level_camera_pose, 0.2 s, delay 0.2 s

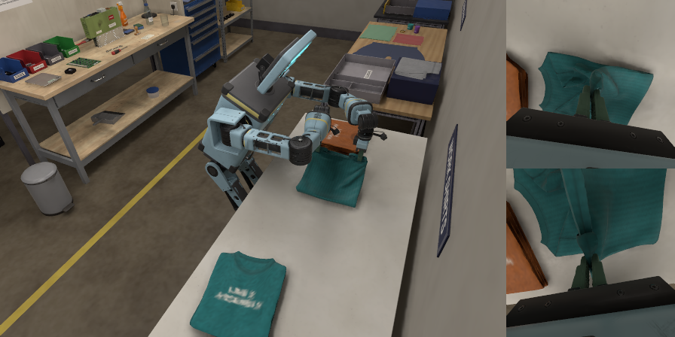R 293 1063 1422, 1 100 0, -40 1 -92, 7. L 485 1063 1337, 0 100 0, -40 -1 -91, 5. Base. Camera 2013, -2 64 77, 100 3 0
R573766606501600500460501408007 L621766584500600500460499409005 B500500500

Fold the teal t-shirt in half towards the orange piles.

R576775613494599488460487409006 L625775592493599486460485410000
